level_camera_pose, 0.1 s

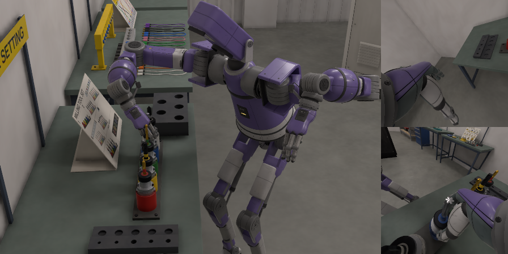R -188 1062 1786, 20 92 33, 54 17 -82, 58, tips 10 10 124, 25 83 126, 6 84 126, -10 41 59. L 322 895 1391, 0 100 0, 55 0 83, 96, tips 15 12 123, 21 -106 124, 4 -106 125, -13 -107 122. Base. Camera 1217, -1 50 86, 100 1 0
R453766696520592533554517418058t500500500i500500500m500500500r500500500 L581724598500600500555500583096t500500500i500500500m500500500r500500500 B500500500

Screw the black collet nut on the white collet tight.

R453766696520592533554517418057t504501501m500498500r500499506
